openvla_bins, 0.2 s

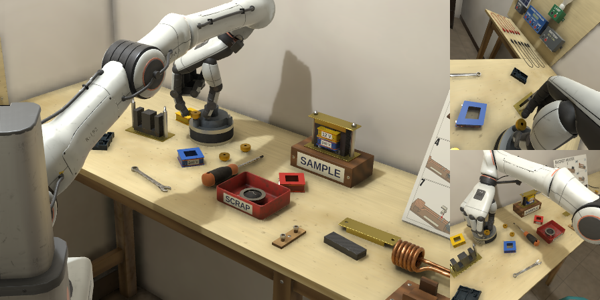R -72 -98 1846, -1 90 44, -98 -10 18, 17, tips 21 39 177, 22 94 178, 9 62 105, -14 57 94, -31 56 84. Base. Camera 799, 1 -90 -43

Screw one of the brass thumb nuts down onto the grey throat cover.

128 128 128 126 130 128 18 128 130 128 129 125 128 127 128 129 128 128 128 128 128 128 128 128 128
